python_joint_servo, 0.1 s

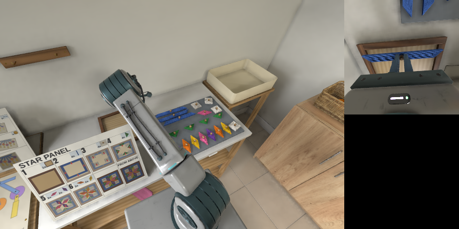R joints -19 61 -28 79 34 48 69, 672 32 59, 1 1 -100, -100 -3 -1, 11. Torso joints 569. Base. Camera -6 117 798, 60 -28 -75, -43 -90 0
arm.servo_j([-0.337, 1.071, -0.485, 1.371, 0.597, 0.837, 1.203])
arm.gripper.move(0.011)
torso.move(0.569)
base.move(0.000, 0.000, 0.000)

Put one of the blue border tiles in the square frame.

arm.servo_j([-0.333, 1.076, -0.482, 1.369, 0.598, 0.834, 1.199])
arm.gripper.move(0.000)
